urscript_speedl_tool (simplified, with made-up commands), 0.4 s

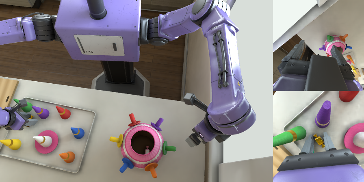R -488 905 235, 17 96 22, 79 0 -62, 36. L 194 634 124, 0 100 0, -80 0 -60, 94. Base. Camera 927, -1 93 38, 100 1 0

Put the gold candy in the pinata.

right: speedl(in_tool([0.000, 0.000, -0.001, 0.00, 0.00, 0.00]), a=5)
right: rq_move(170)
left: speedl(in_tool([0.000, 0.000, 0.000, 0.00, 0.00, 0.00]), a=5)
left: rq_move(0)
set_base([0.000, 0.000, 0.000])
